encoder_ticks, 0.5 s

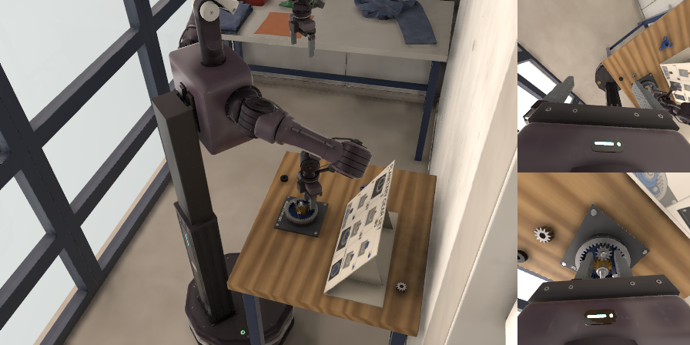R joints 70 56 -117 122 -56 -32 157, 271 -206 73, 0 0 -100, -14 -99 0, 38. L joints 144 26 -129 98 -75 45 151, 486 162 480, 0 0 -100, 0 -100 0, 110. Torso joints 913. Base. Camera -434 -1274 1428, 31 66 -68, 87 -49 -7
2839,2687,720,3440,1408,1684,3834,38,3690,2348,584,3160,1193,2562,3761,110,913,0,0,2048

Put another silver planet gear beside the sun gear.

2936,2725,741,3488,1324,1761,3739,41,3689,2347,583,3158,1193,2562,3760,110,913,0,0,2048
